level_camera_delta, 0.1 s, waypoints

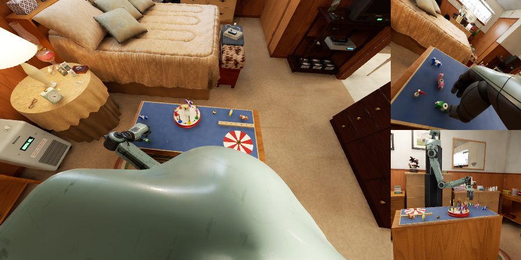R -333 770 375, 2 100 5, 36 -6 93, 31, tips 20 31 149, 31 81 150, 8 81 150, -14 48 79. Base. Head 21 62. Camera 1636, 0 88 48, 100 0 0

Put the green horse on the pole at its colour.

R500520500499499499501t499501500i500500500m500500500r500500500 B501500500 E495500
